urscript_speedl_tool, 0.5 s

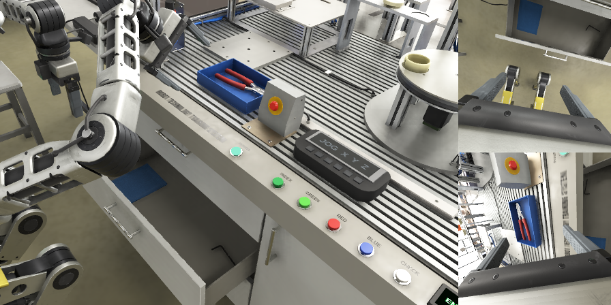R -64 431 806, 60 74 32, -51 65 -56, 110. L -362 552 815, 0 100 0, 67 0 -74, 110. Camera 1032, 4 65 76, 100 -6 0

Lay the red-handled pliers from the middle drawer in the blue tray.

halt
